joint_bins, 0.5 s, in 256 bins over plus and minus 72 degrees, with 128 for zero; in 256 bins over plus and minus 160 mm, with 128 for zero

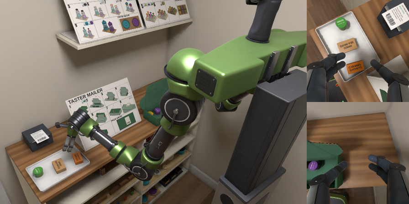R joints 27 29 77 53 -102 54, 692 -381 1013, 57 10 -82, 18 -98 0, 49, tips 0 -34 146, 12 33 147, -12 33 146. L joints 29 12 102 22 -73 120, 576 479 982, 17 33 -93, 91 -42 2, 59, tips 0 38 145, 12 -37 146, -12 -37 147. Torso joints 702. Base. Camera -342 670 1845, 65 -51 -56, -58 -81 6

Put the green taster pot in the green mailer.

128 128 128 128 128 128 101 128 128 128 128 128 128 128 128 128 144 144 103 128 135 129 119 128 128 128 128 128 128 128 128 128 128 128 128 128
